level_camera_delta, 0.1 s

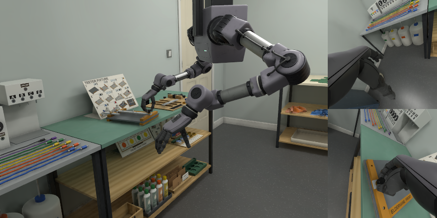R -119 464 1726, 1 100 0, -94 1 -35, 18, tips 14 30 124, 22 63 125, 5 64 125, -11 40 60, -27 38 54. L 20 408 957, 0 100 0, 99 0 16, 96, tips 15 12 123, 26 -105 124, 5 -106 125, -16 -106 122, -40 -102 103. Base. Camera 541, -1 26 97, 100 4 0

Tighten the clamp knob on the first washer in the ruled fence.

R498500499501556501485t502513496i499495499m500492497r500500498l500501498 L500500500 B500500500
